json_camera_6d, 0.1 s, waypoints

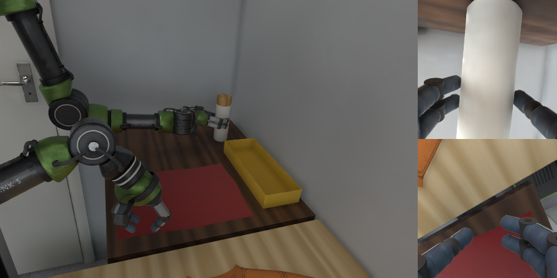R -141 186 631, -5 78 62, -99 -13 9, 30, tips 0 -24 146, 12 23 147, -12 23 146. L 47 -81 1169, 80 3 60, -53 -44 72, 53, tips 0 35 145, 12 -36 147, -12 -35 147. Base. Camera 1379, 7 -87 -48
{"right": {"position": [-0.141, 0.186, 0.631], "rotation": [-0.147, 0.611, -0.777, -0.988, -0.129, 0.086], "gripper": 0.030, "thumb": [0.000, -0.024, 0.146], "index": [0.012, 0.023, 0.147], "middle": [-0.012, 0.023, 0.146]}, "left": {"position": [0.047, -0.081, 1.169], "rotation": [-0.287, 0.899, 0.332, -0.533, -0.438, 0.724], "gripper": 0.053, "thumb": [0.000, 0.035, 0.145], "index": [0.012, -0.036, 0.147], "middle": [-0.012, -0.035, 0.147]}, "base": [0.000, 0.000, 0.000]}

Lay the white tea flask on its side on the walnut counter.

{"right": {"position": [-0.142, 0.186, 0.630], "rotation": [-0.148, 0.613, -0.776, -0.988, -0.132, 0.085], "gripper": 0.029, "thumb": [0.000, -0.024, 0.146], "index": [0.012, 0.023, 0.147], "middle": [-0.012, 0.023, 0.147]}, "left": {"position": [0.048, -0.090, 1.165], "rotation": [-0.289, 0.899, 0.328, -0.529, -0.436, 0.728], "gripper": 0.038, "thumb": [0.000, 0.017, 0.141], "index": [0.012, -0.020, 0.144], "middle": [-0.012, -0.021, 0.144]}, "base": [0.000, 0.000, 0.000]}
